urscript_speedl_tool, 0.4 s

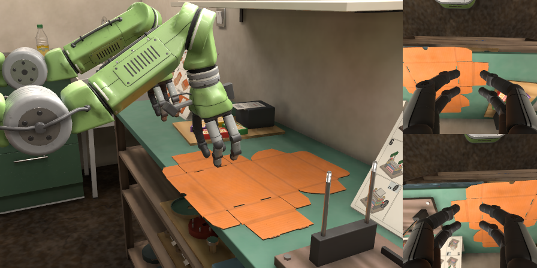R 32 297 749, 19 98 8, -39 0 92, 35, tips 18 -26 147, 18 26 146, -18 26 146, -18 -26 146. L -101 297 1061, 19 98 8, -39 0 92, 36, tips 18 26 147, 18 -26 146, -18 -26 146, -18 25 146. Base. Camera 470, 0 32 95, 100 1 0

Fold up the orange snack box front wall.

speedl(in_tool([-0.020, -0.005, 0.016, 0.00, -0.05, -0.01]), a=5) # right
rq_move(185) # right
set_thumb([0.000, 0.004, -0.001]) # right
set_index([0.000, -0.003, 0.000]) # right
set_middle([0.000, -0.003, 0.000]) # right
set_ring([0.000, 0.003, 0.000]) # right
speedl(in_tool([-0.021, 0.006, 0.020, 0.00, -0.04, -0.01]), a=5) # left
rq_move(184) # left
set_thumb([0.000, -0.004, 0.000]) # left
set_index([0.000, 0.003, 0.000]) # left
set_middle([0.000, 0.003, 0.000]) # left
set_ring([0.000, -0.003, 0.000]) # left
set_base([0.000, 0.000, 0.000])
